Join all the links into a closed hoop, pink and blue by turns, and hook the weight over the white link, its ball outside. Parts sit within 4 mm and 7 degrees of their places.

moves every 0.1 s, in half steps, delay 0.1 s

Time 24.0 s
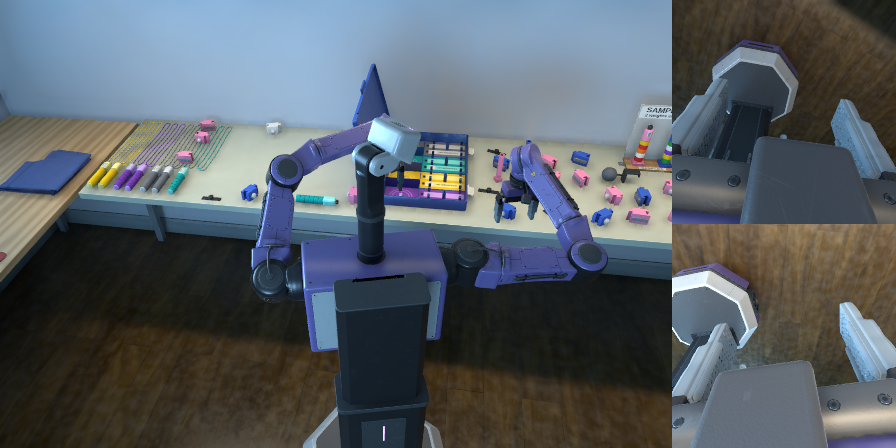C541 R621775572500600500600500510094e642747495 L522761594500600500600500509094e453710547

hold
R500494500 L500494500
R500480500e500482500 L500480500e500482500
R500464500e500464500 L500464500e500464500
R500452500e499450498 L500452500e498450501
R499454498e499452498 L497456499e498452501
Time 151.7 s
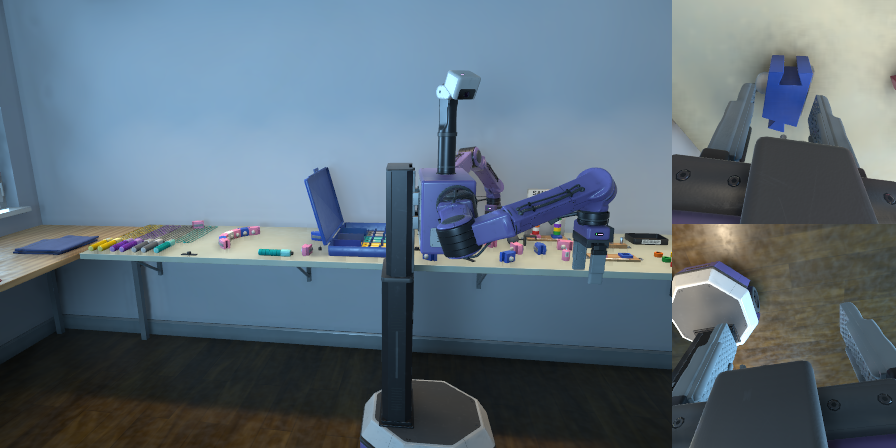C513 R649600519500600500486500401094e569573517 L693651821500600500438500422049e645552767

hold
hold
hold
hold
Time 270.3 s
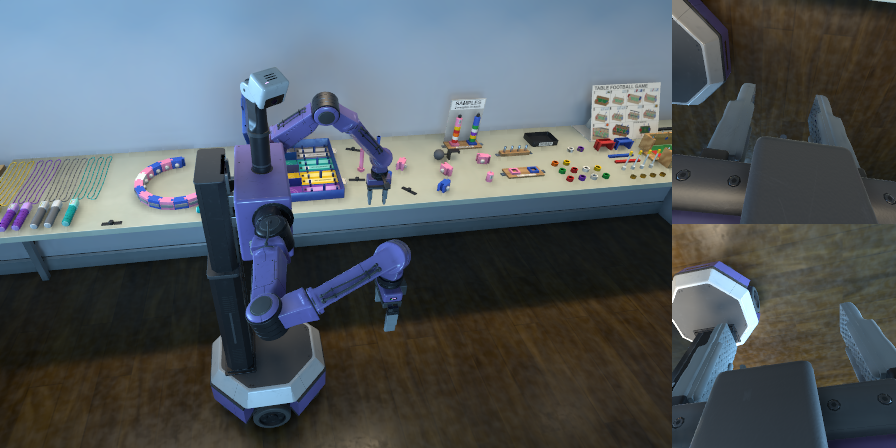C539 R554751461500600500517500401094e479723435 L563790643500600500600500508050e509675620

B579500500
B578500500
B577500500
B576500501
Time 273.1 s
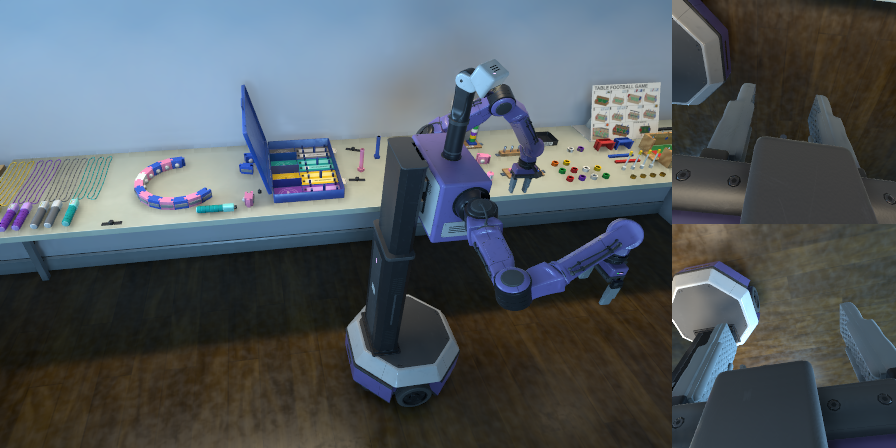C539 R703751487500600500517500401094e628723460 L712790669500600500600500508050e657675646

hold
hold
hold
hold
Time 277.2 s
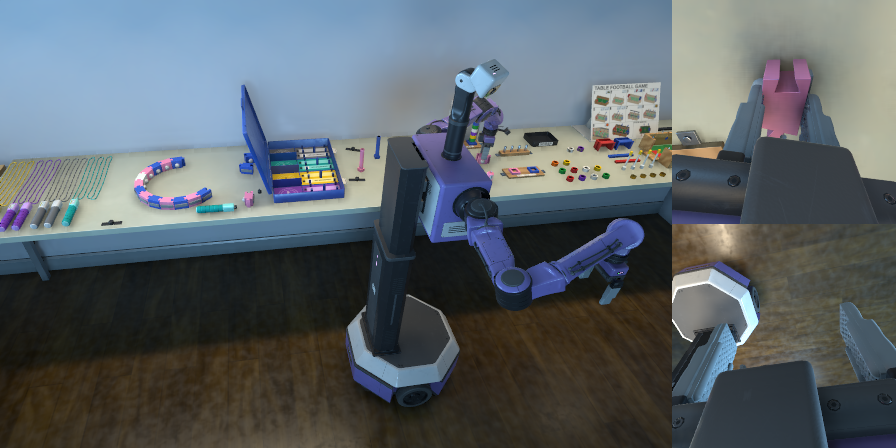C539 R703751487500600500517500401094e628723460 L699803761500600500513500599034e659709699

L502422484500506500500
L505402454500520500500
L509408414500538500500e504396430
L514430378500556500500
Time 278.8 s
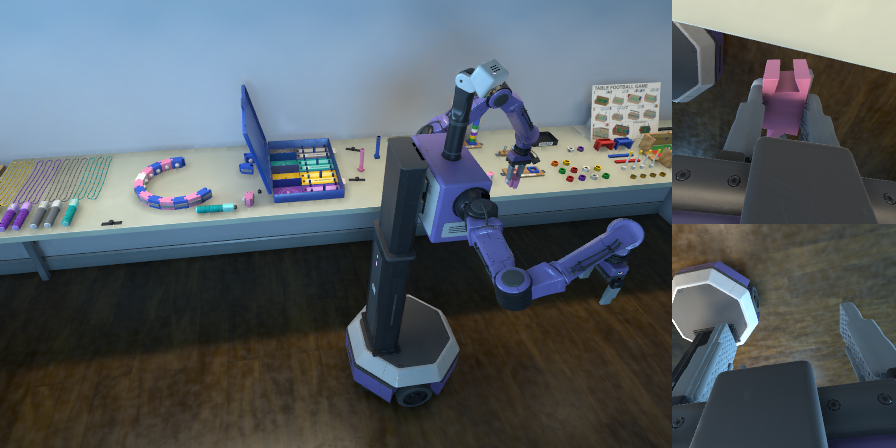C539 R703751487500600500517500401094e628723460 L710784680500600500599500515034e655671653

hold
hold
hold
hold
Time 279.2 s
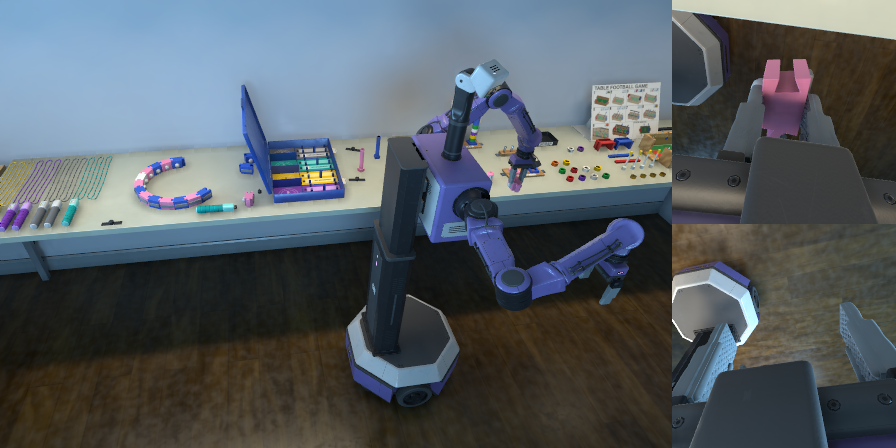C539 R703751487500600500517500401094e628723460 L710784677500600500599500511034e654671653

hold
B498500500
B494500500
B489500500
B484500499
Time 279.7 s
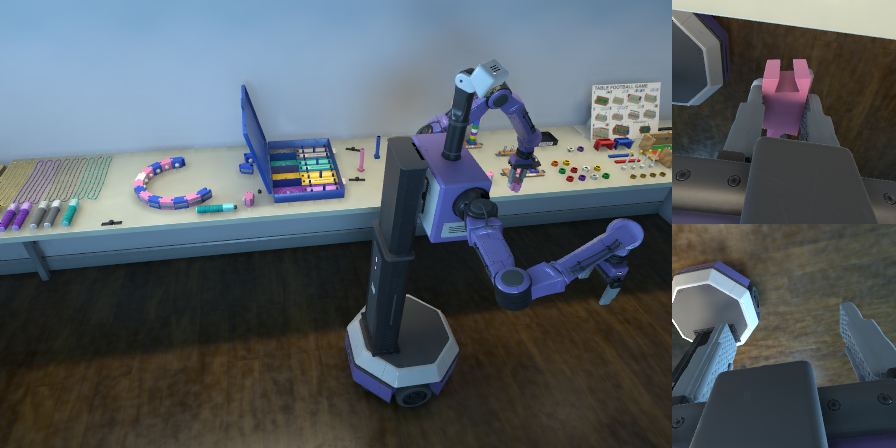C539 R701751487500600500517500401094e625723460 L709784677500600500599500511034e652671652

B480500499
B476500499
B471500500
B467500500
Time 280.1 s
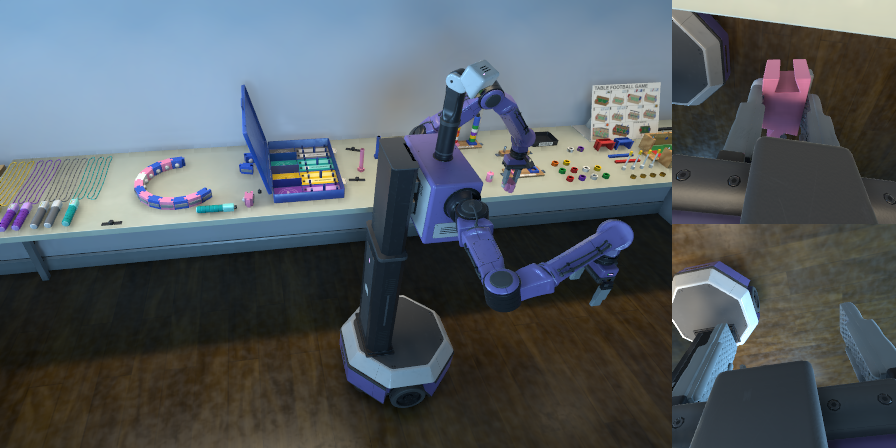C539 R692751485500600500517500401094e615723458 L700784675500600500599500510034e643671650

B463500500
B459500499
B455500499
B451500499
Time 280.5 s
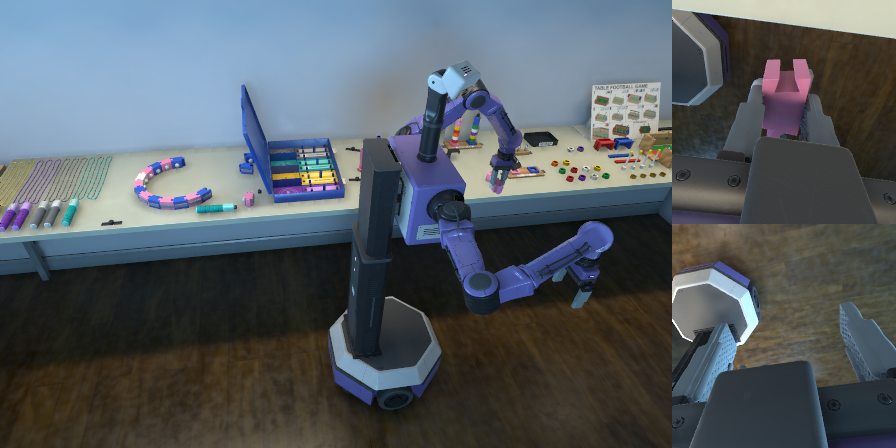C539 R676751482500600500517500401094e598723455 L684784673500600500599500510034e626671647

B448500499
B445500499
B442500499
B438500499
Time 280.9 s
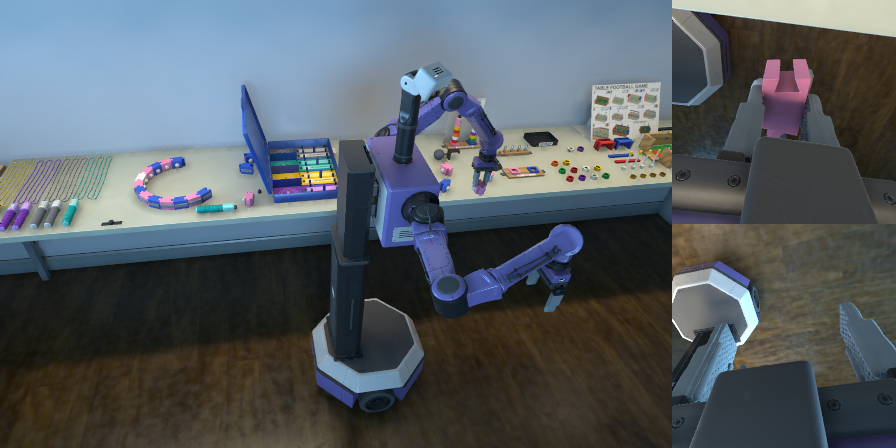C539 R654751478500600500517500401094e575723451 L663784669500600500599500510034e603671643

B435500499
B433500499
B431500498
B429500498
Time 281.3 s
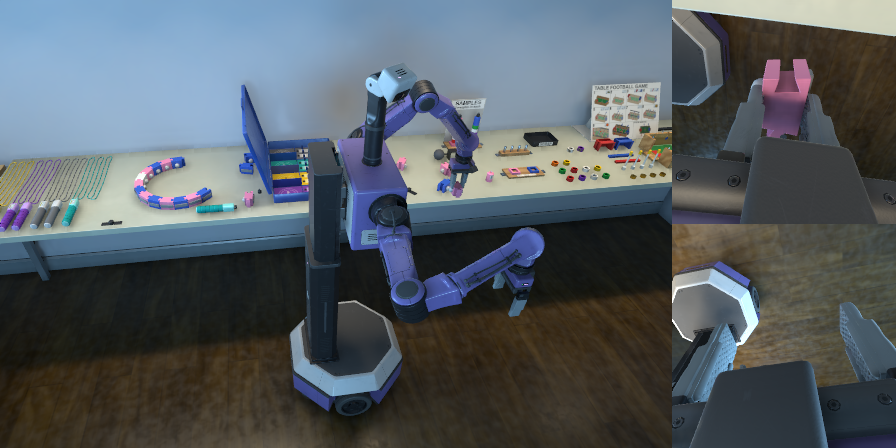C539 R626751473500600500516500401094e547723447 L635784664500600500600500510034e576671639

B427500498
B426500499
B425500499
B423500499
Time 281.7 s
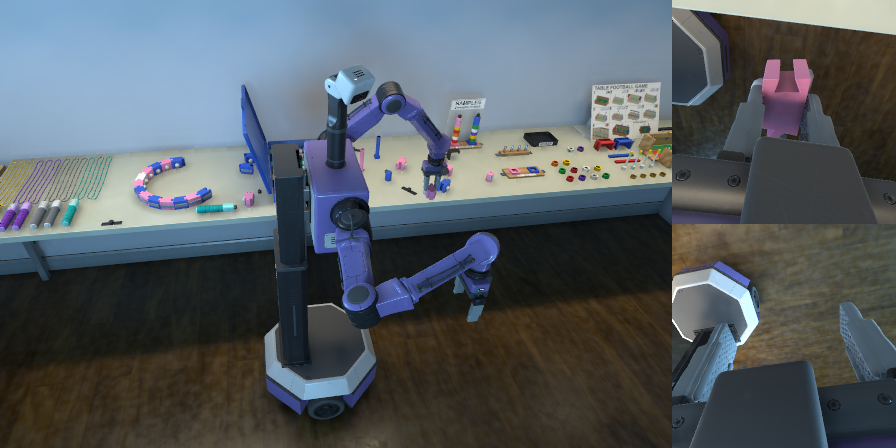C539 R595751468500600500516500401094e516723442 L605784658500600500600500509034e545671633

B422500498
B422500498
B422500498
B422500499
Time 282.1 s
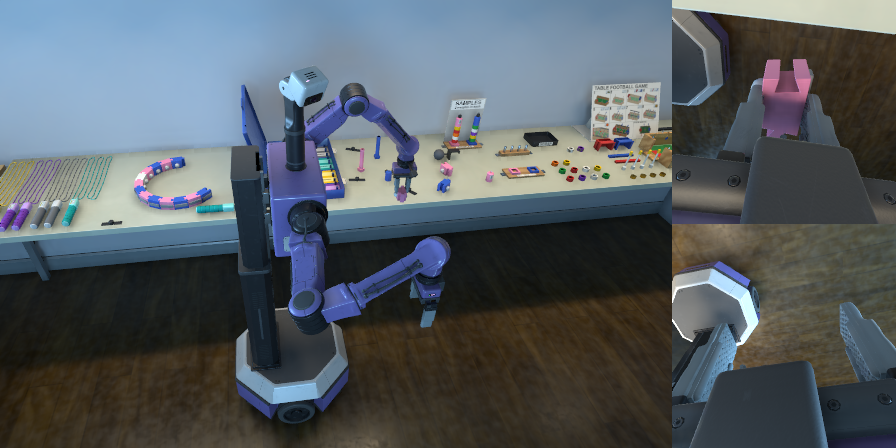C539 R562751462500600500515500401094e483723436 L573784653500600500600500509034e513671628

L500500500 B423500499
B424500499
B424500498
B425500498
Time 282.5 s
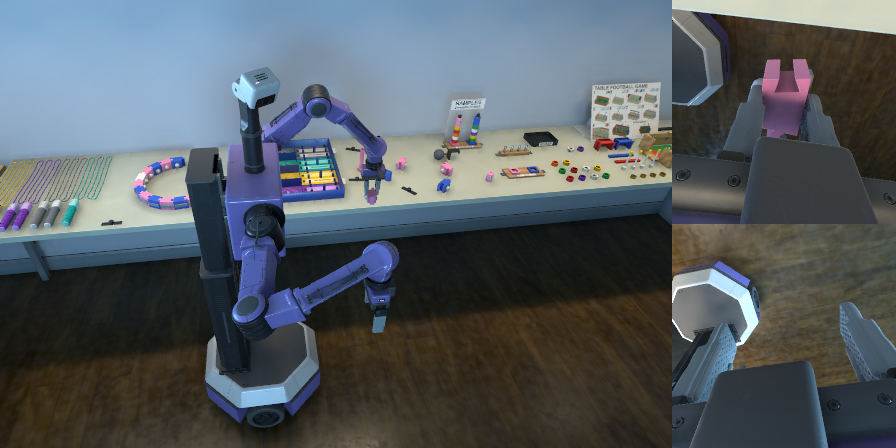C539 R530751457500600500515500401094e450723431 L541784647500600500600500509034e481671623

B426500498
B428500499
B430500499
B433500499
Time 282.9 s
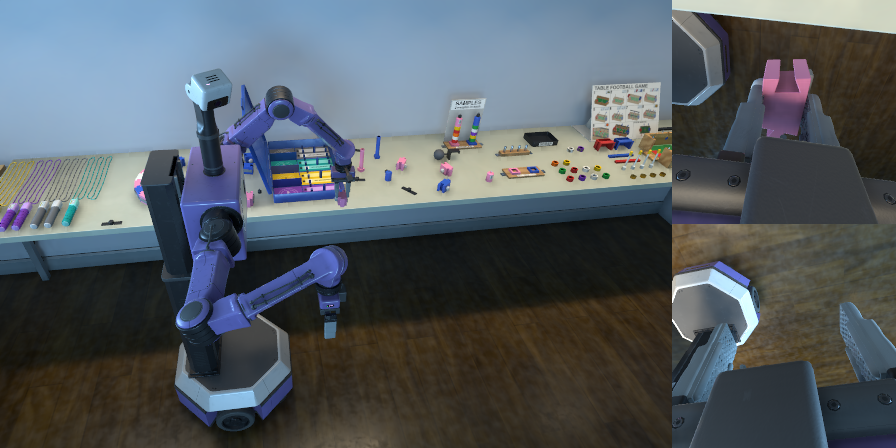C539 R498751452500600500515500401094e420723427 L511784642500600500600500508034e451671618

B435500499
B437500499
L500500500 B440500499
B444500498
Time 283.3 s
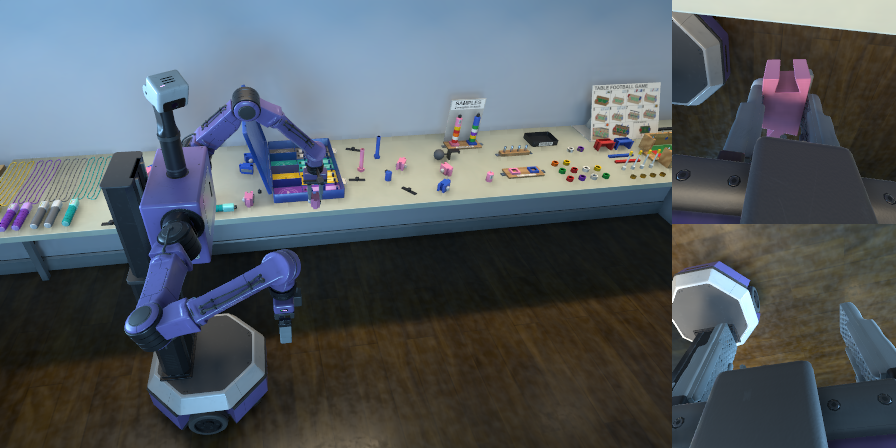C539 R471751448500600500514500401094e393723423 L484784638500600500600500508034e425671614

B447501499
B450500499
B453500500
B458500500
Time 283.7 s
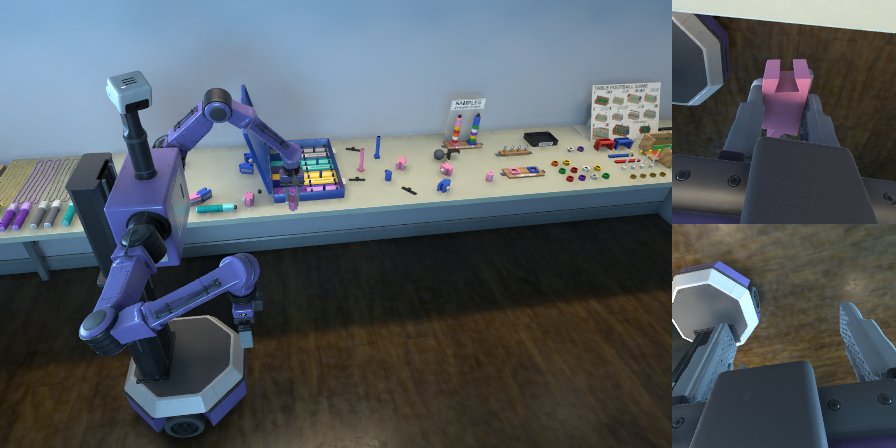C539 R449751444500600500514500401094e371723419 L462784634500600500600500508034e404671611

B462500499
B466500500
B469500500
B474500499
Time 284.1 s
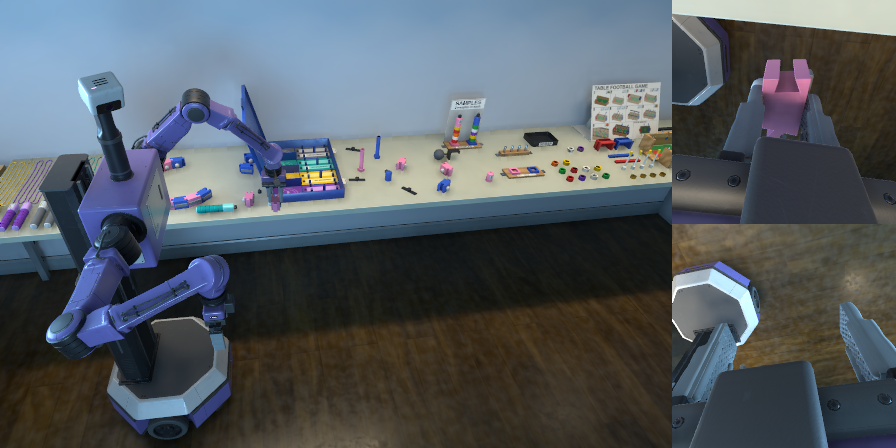C539 R433751442500600500514500401094e356723417 L447784632500600500600500508034e389671609

B478500499
B483500500
B487500500
B492500500
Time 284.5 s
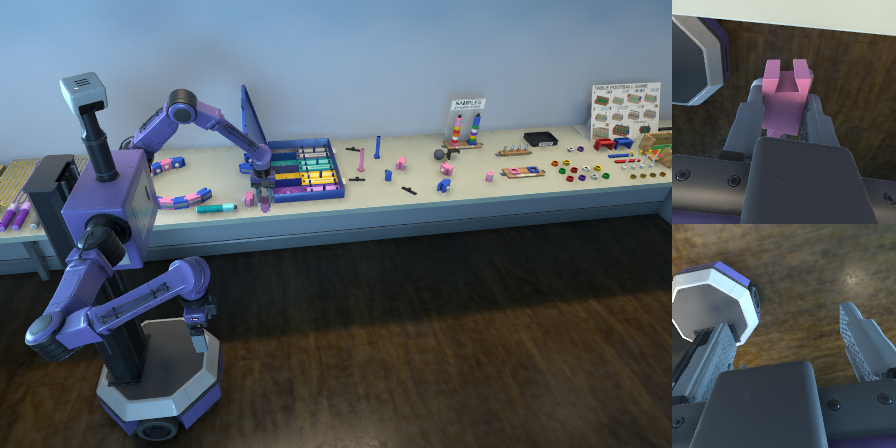C539 R424751440500600500514500401094e348723416 L438784630500600500600500507034e381671607

hold
hold
hold
L470500509500504500500
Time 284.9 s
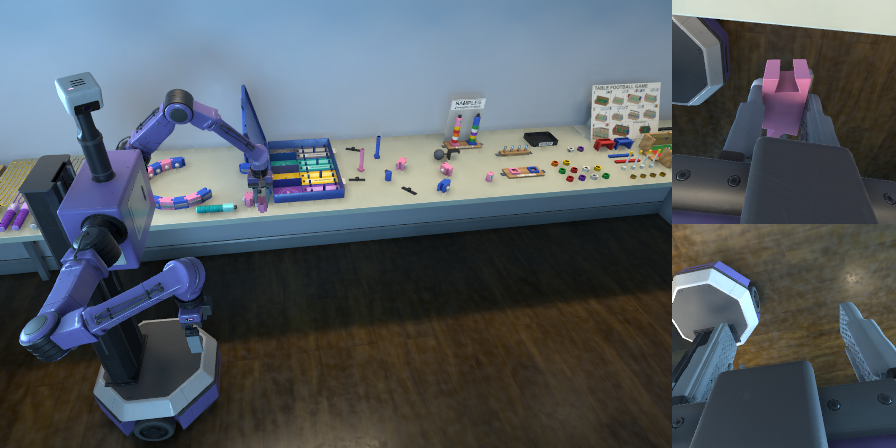C539 R423751440500600500514500401094e347723416 L437784630500600500600500507034e381671607

L434500518500510500500
L391498533500520500500
L365498546500528500500
L354500566500540502500
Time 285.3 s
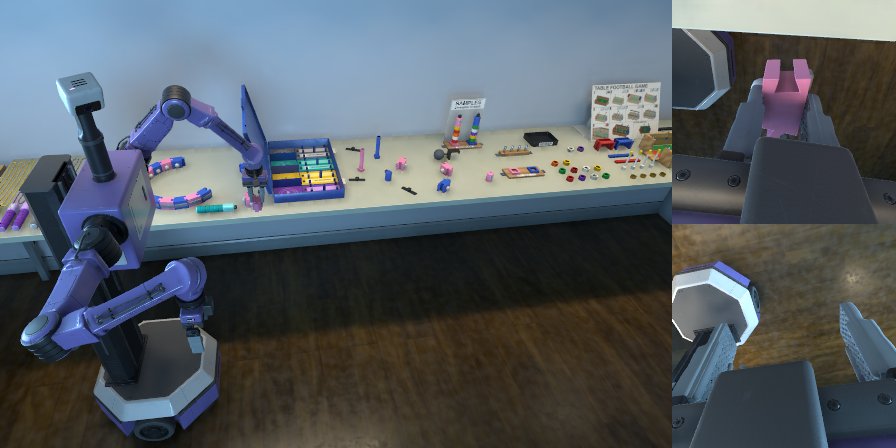C539 R423751440500600500514500401094e347723416 L426784634501600500600499501034e374665611

L356500586500548502500
L371500610500550502500
L388500627500546502500
L394502637502532502500
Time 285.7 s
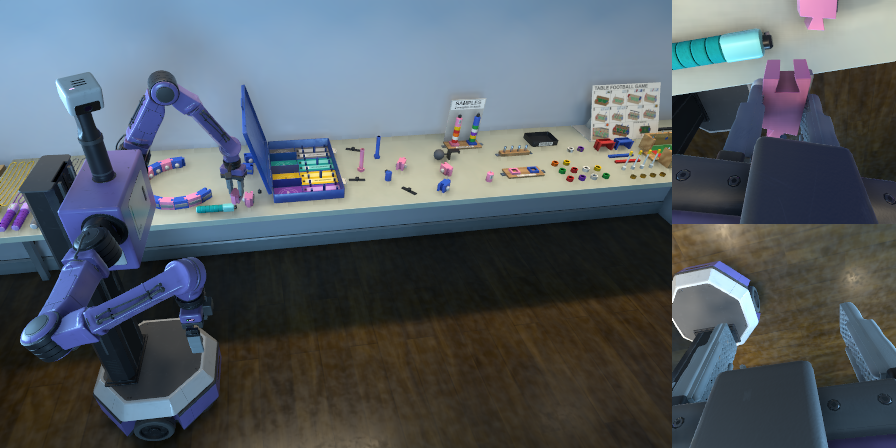C539 R423751440500600500514500401094e347723416 L404784648501600499597499475034e362659625

L392502639
L386502631
L381500621
L391500599
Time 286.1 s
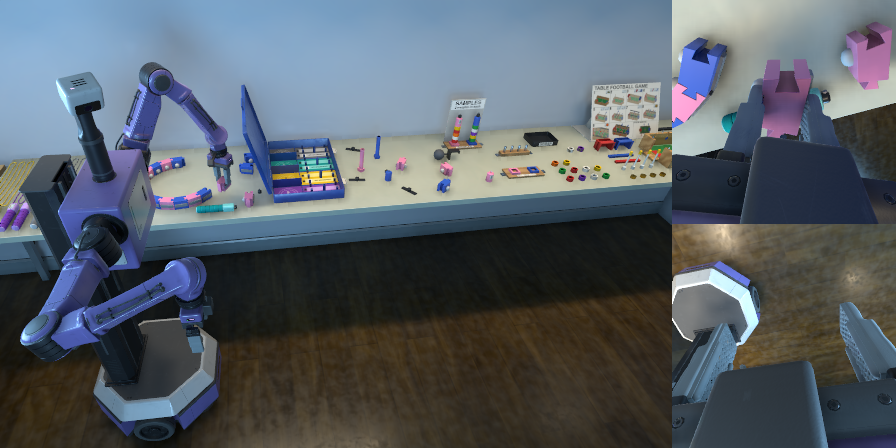C539 R423751440500600500514500401094e347723416 L386784670501600499594499465034e352659638

L410500579e461502533
L441500548e482502517
L471498527e496502504
L490498510e502500500
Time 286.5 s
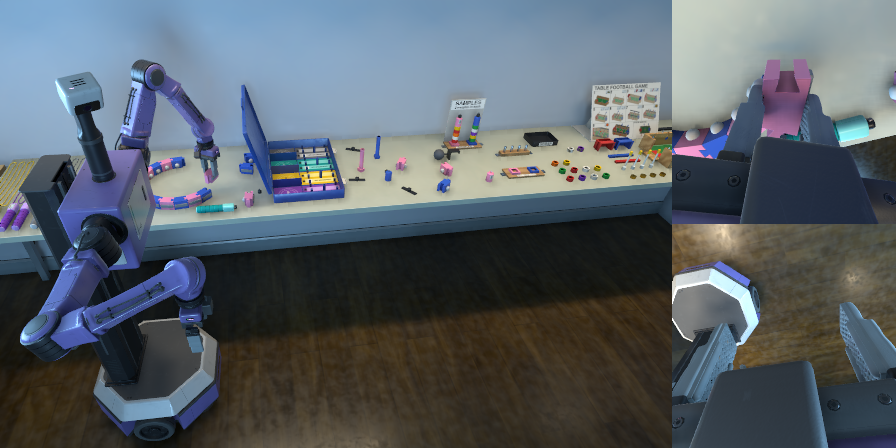C539 R423751440500600500514500401094e347723416 L372784681501600500594499465034e347659643

L498498504500500500500e502500498
hold
hold
hold
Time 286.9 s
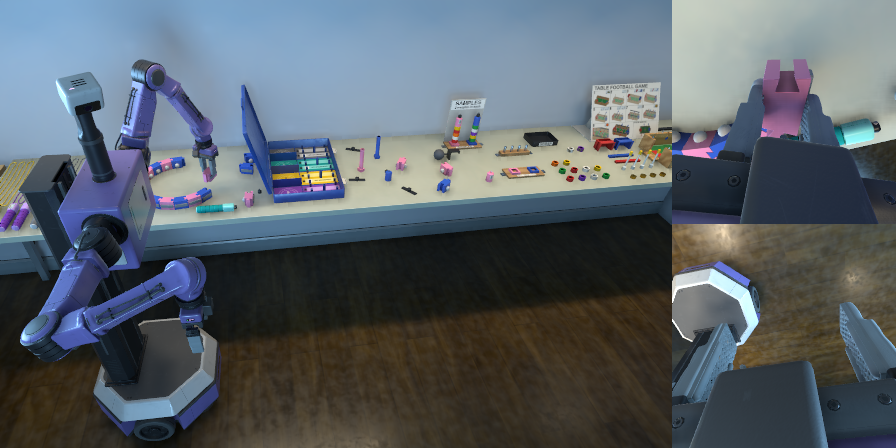C539 R423751440500600500514500401094e347723416 L372784682500600500594500465034e347659643

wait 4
L498500500
hold
hold
L500522494
L502542488
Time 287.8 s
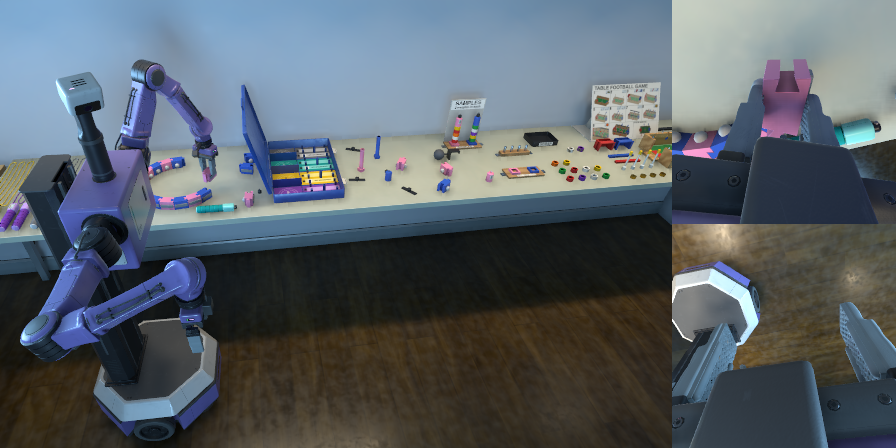C539 R423751440500600500514500401094e347723416 L372785682500600500594499465034e347660643

L502554488500502500500
L502550492
L502548496
L500550498
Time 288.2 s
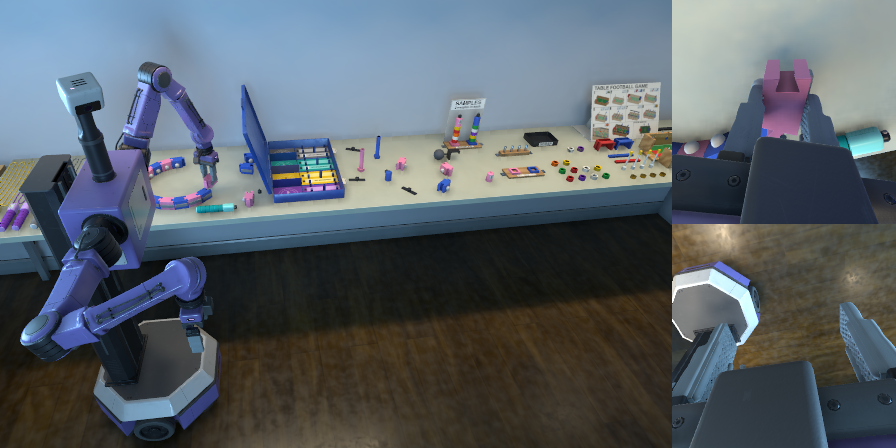C539 R423751440500600500514500401094e347723416 L372793680500600500593500464034e351664648

L500556498
L500556500
L500540500
L500522500
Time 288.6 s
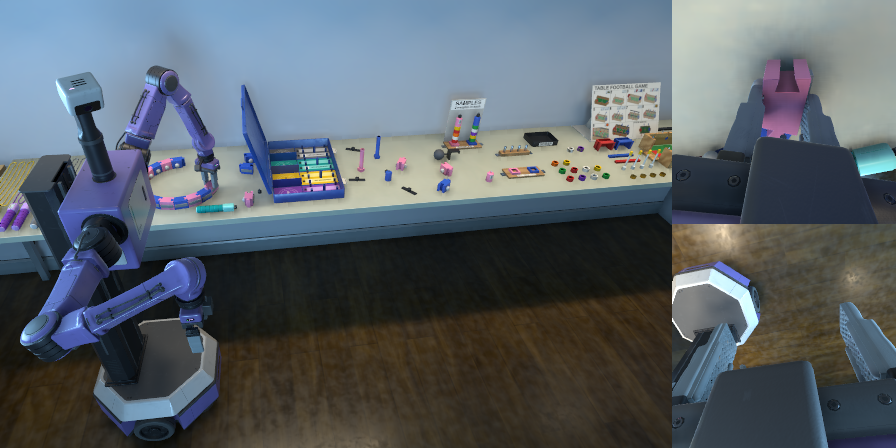C539 R423751440500600500514500401094e347724416 L372802680500600500593500464034e355669653

hold
hold
hold
hold
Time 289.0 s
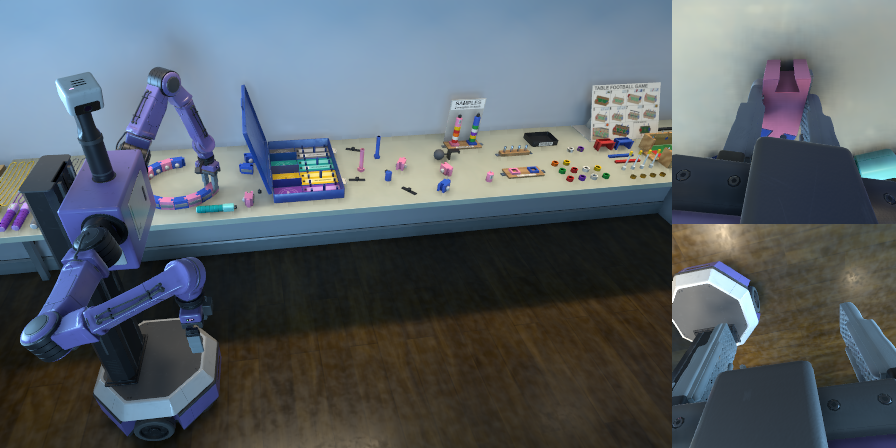C539 R423751440500600500514500401094e347723416 L372803680501600500593499464034e355670654

L500500502500500500515
hold
hold
hold
L500484500
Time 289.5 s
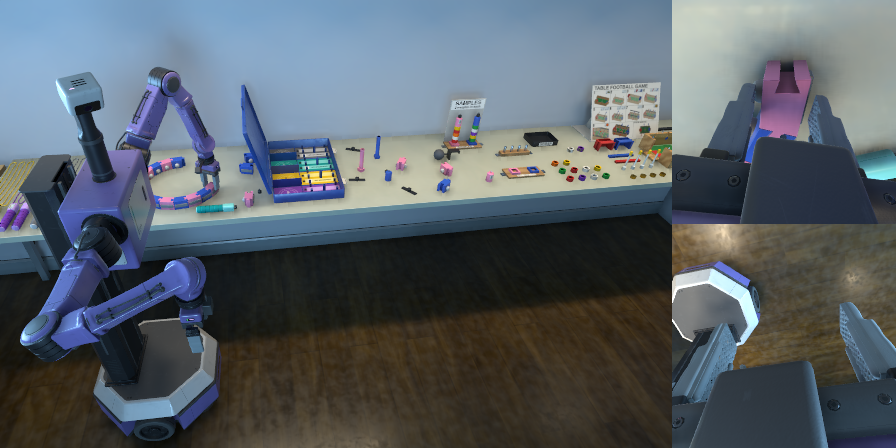C539 R423751440500600500514500401094e347723416 L372803680501600500593499464049e355670654

L500456498
L520438485500492500500
L551434463500482500500
L584450434500468500500
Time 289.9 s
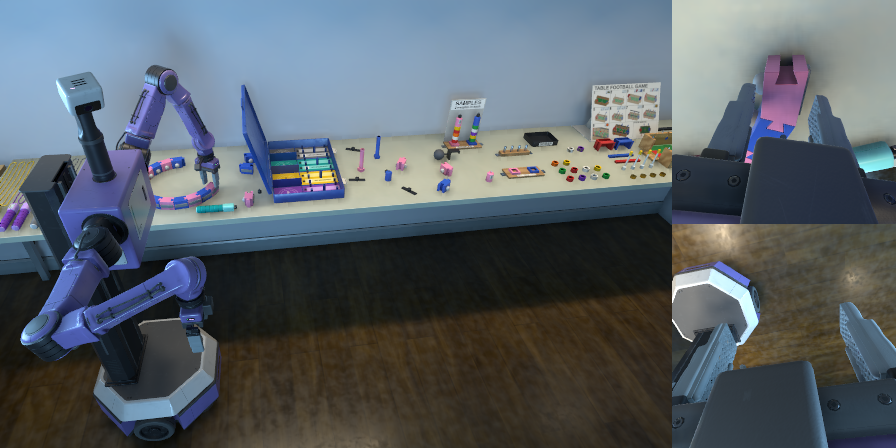C539 R423751440500600500514500401094e347723416 L373796679501600500594499466049e354665647

L605470411500458502500
L611488393498448500500
L609496379498440500500
L604498373498438498500
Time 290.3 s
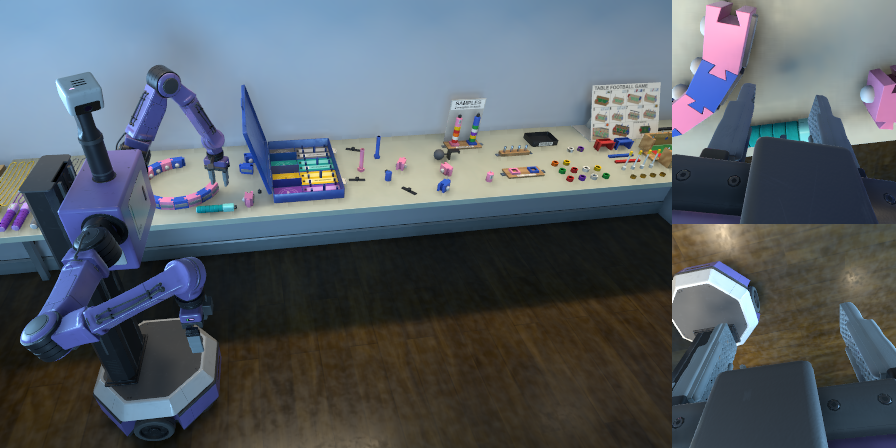C539 R423751440500600500514500401094e347723416 L390791665500600500599500490049e365663631

L602496371498442500500
L609498379498456498500
L619498390498474500500
L631498406498488498500
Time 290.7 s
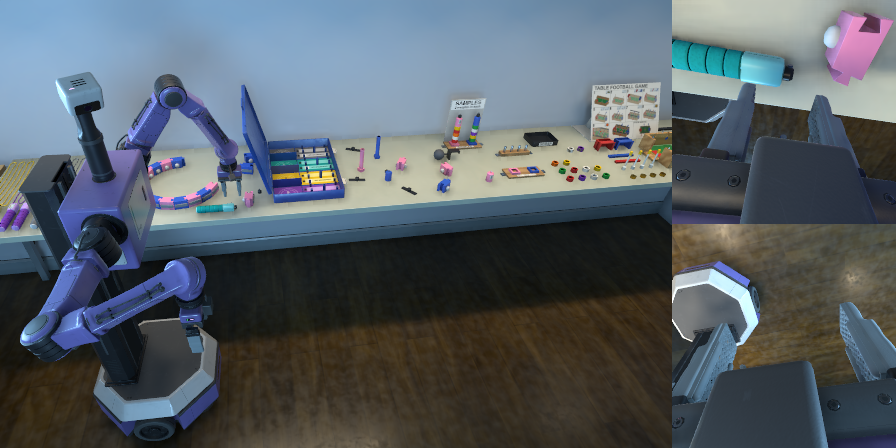C539 R423751440500600500514500401094e347723416 L407790645500600500598500520049e374665613

L640498422
L632500438
L615500455
L583500472
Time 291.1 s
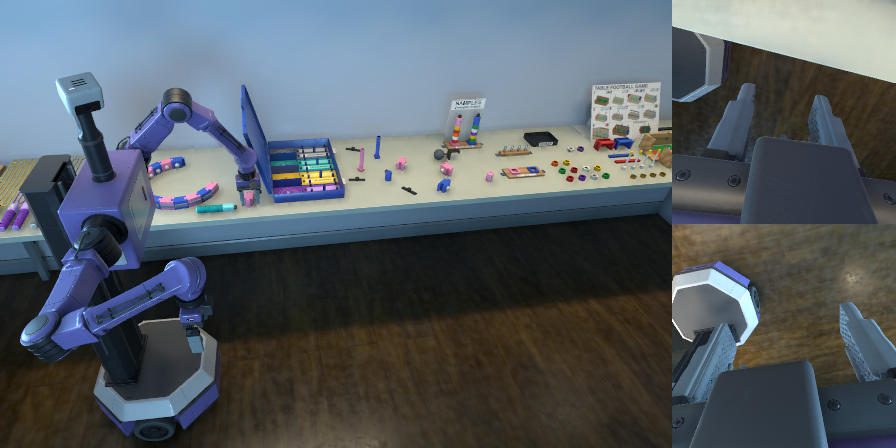C539 R423751440500600500514500401094e347723416 L429790633500600500597500523049e382673605

L548498487
hold
hold
hold
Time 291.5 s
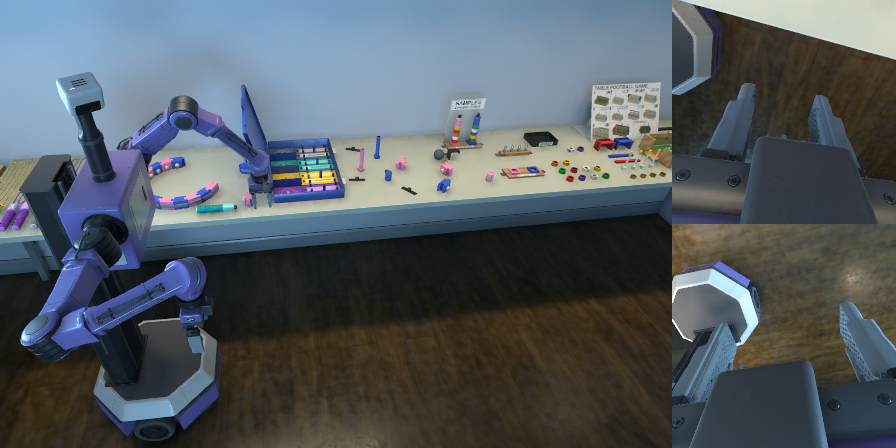C539 R423751440500600500514500401094e347723416 L437790630500600500597500523049e384675604

hold
hold
B503500500
L500500500 B509500500
B516500500
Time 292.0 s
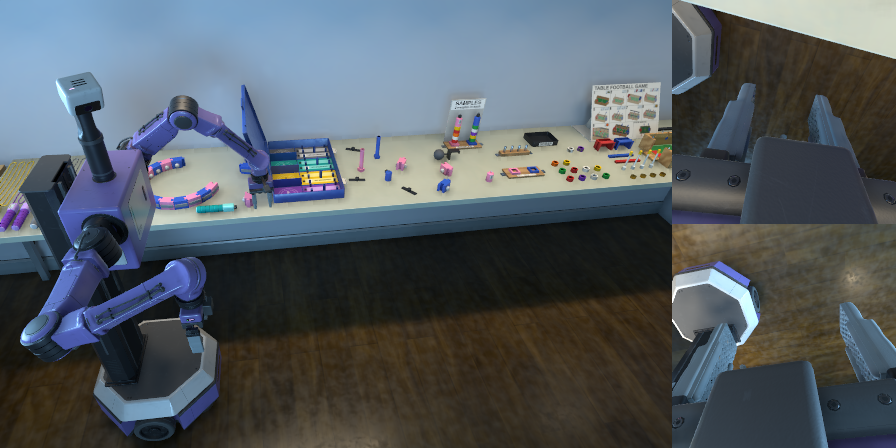C539 R424751440500600500514500401094e349723416 L437790630501600500597499523049e385675604

B523500501
B529500501
B536500501
B542500501
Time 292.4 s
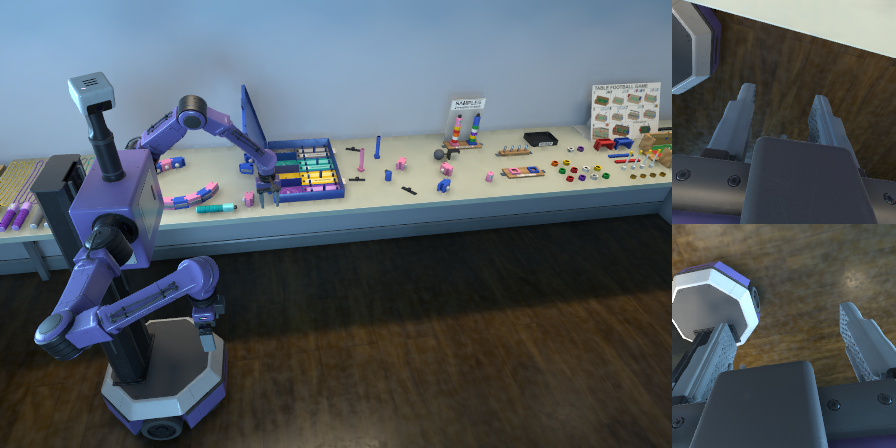C539 R434751442500600500514500401094e361724418 L448790632501600500597500523049e397675606

B547500502
B552500502
B557500502
B562500502
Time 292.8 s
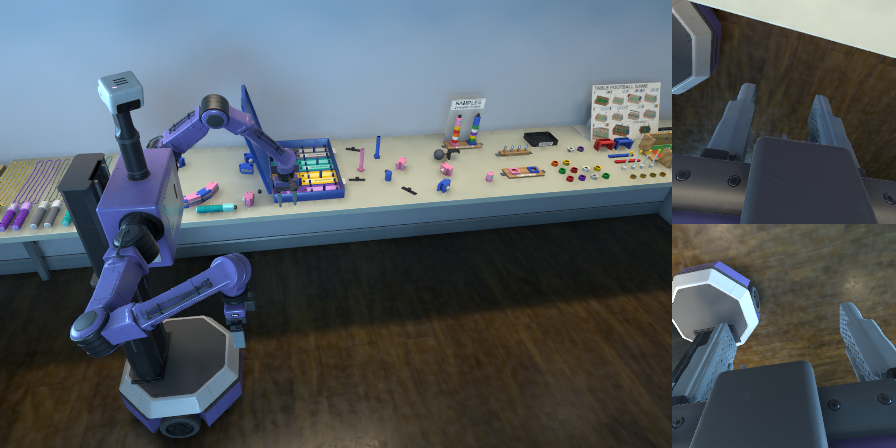C539 R455751445500600500514500401094e383724421 L468790635501600500597499524049e418675609

B565500502
B568500503
B571500503
B573500503
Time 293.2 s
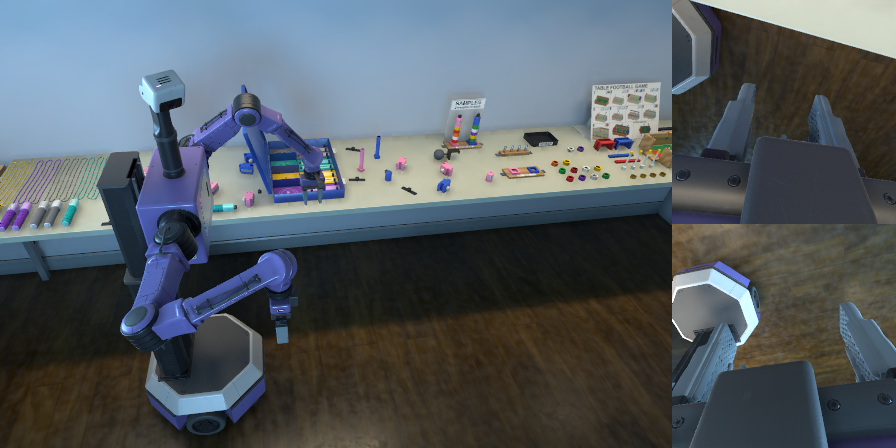C539 R483751450500600500515500401094e412723426 L495790640501600500597500524049e446675614

B574500502
B575500502
B575500502
B575500503
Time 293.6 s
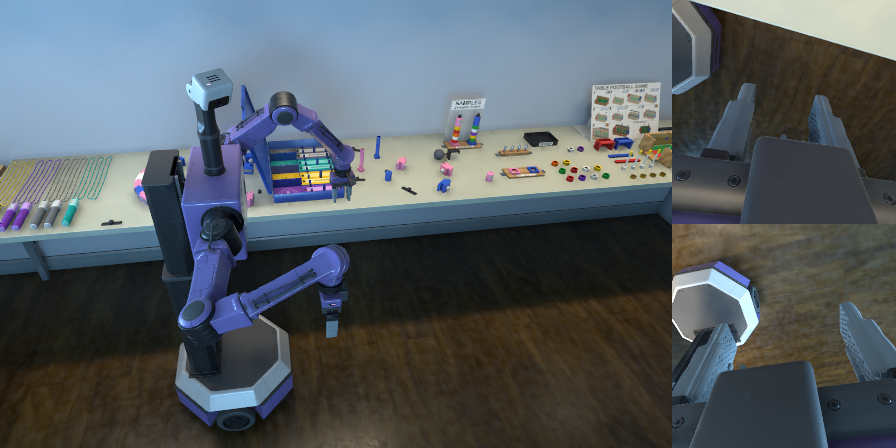C539 R515751455500600500515500401094e444723431 L525790645500600500597500525049e477675619

B574500503
B572500503
B569500502
B567500502
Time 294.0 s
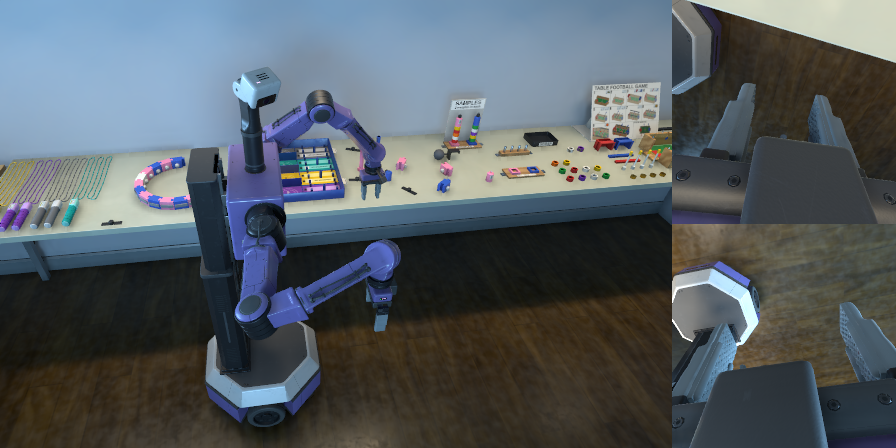C539 R547751461500600500516500401094e475723436 L556790651500600500597500525049e507675625

B563500502
B559501502
B554501502
B550500501
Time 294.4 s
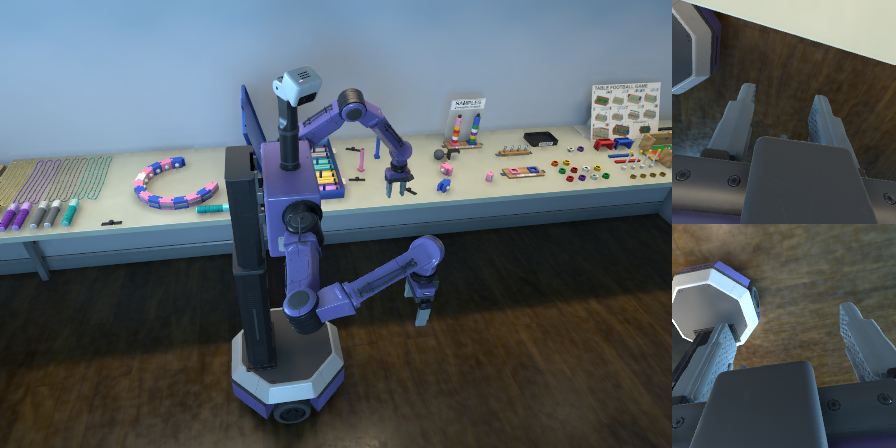C539 R573751466500600500517500401094e501723440 L581790657500600500596500526049e531675629

B544500499
B539500500
B532500501
B526500501
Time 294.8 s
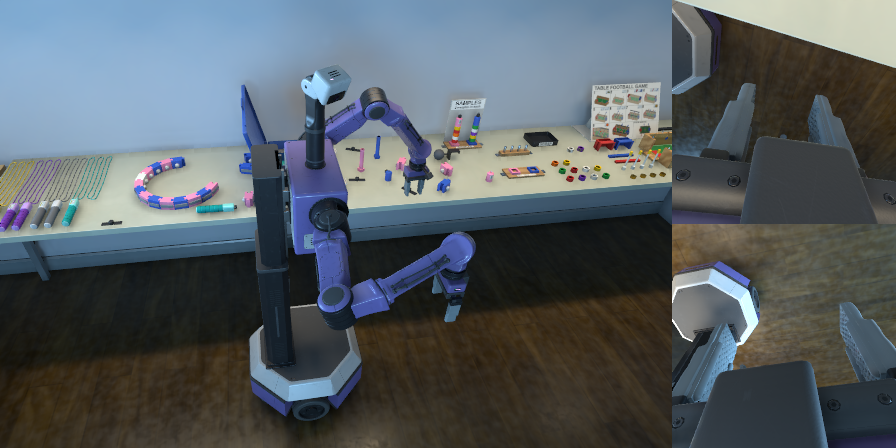C539 R591751469500600500517500401094e518723443 L598790660500600500596500526049e548675632

B519500501
B513500500
hold
hold
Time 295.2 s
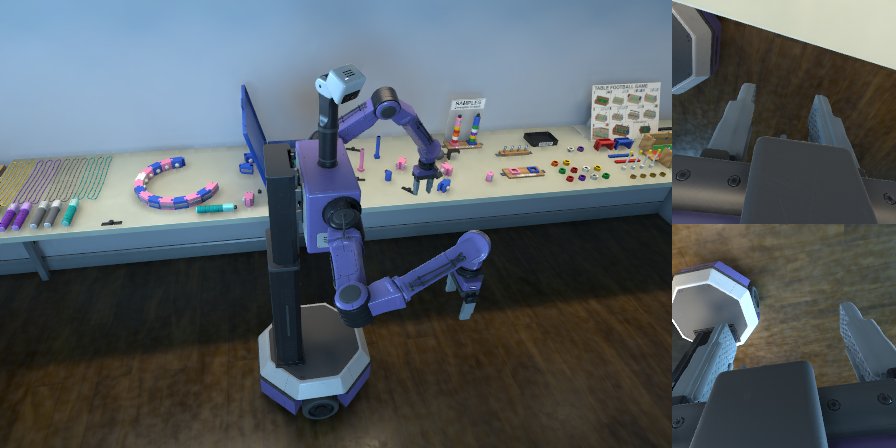C539 R599751471500600500517500402094e524723444 L606790661500600500596500526049e553675633

hold
hold
hold
hold
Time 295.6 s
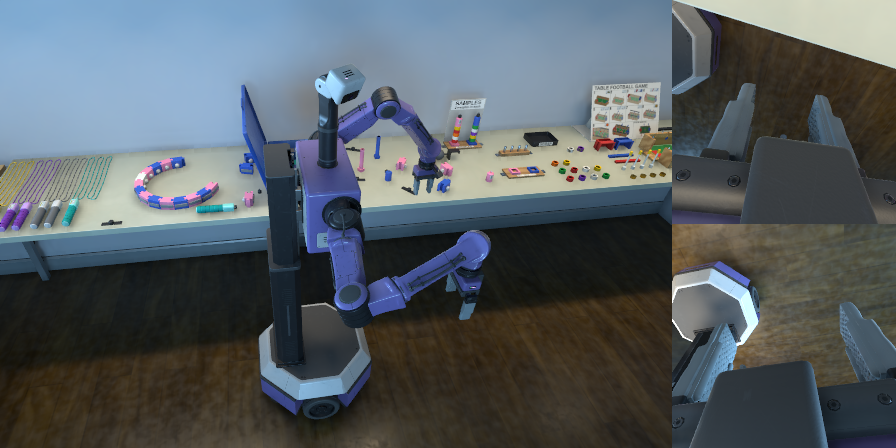C539 R598751471500600500517500401094e523723444 L605790661501600500596500526049e553675633

hold
hold
L495500530500506500500
L490500562500514500500
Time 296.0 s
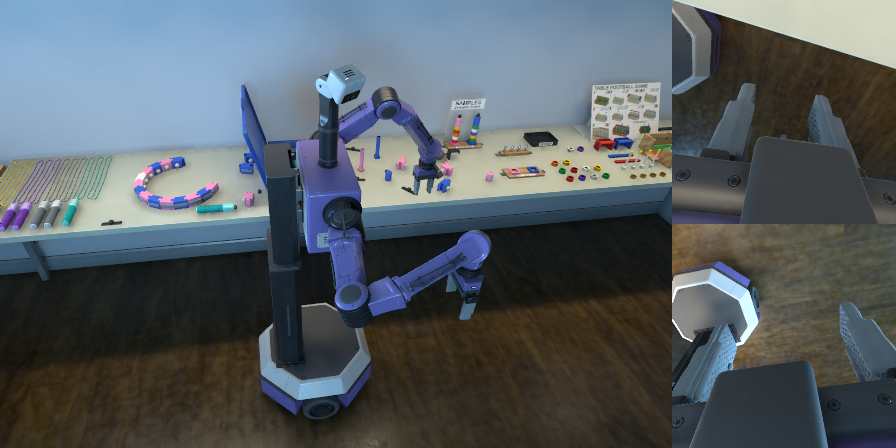C539 R598751471500600500517500401094e523723444 L605790661501600500596500526049e553675634

L485502606500524500500
L480502635500532500500
L476502655500536500500
L475500663500538500500
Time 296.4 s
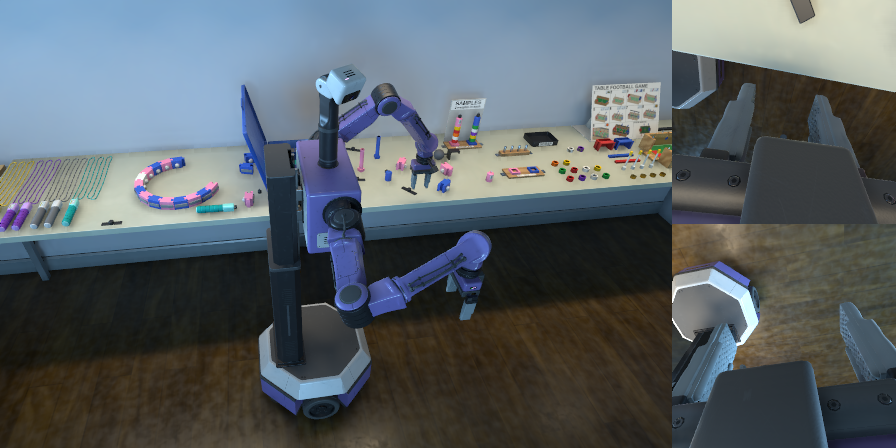C539 R598751471500600500517500401094e523723444 L603790678500600499599500513049e553676648

L475500665502538500500
L475500665502538500500
L475502665502538500500
L475502665502538500500
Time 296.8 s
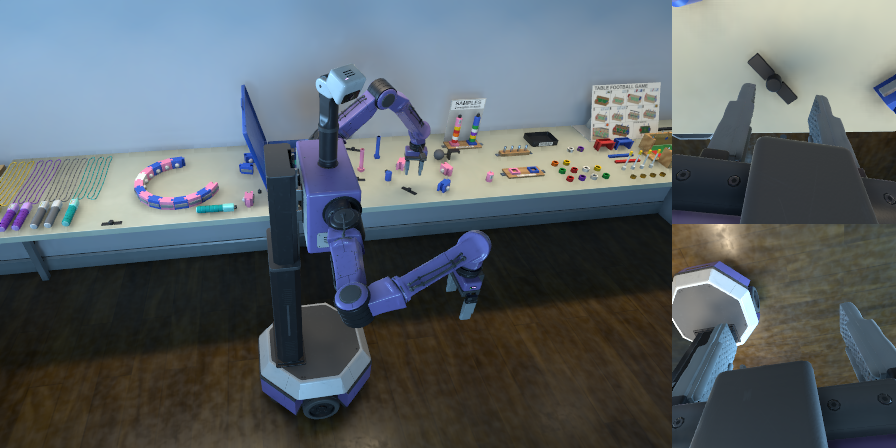C539 R598751471500600500517500401094e523724444 L599790704500600499600500491049e551681666

L475502663502538500500
L475500657502536500500
L478500635502530500500
L481500607502524500500
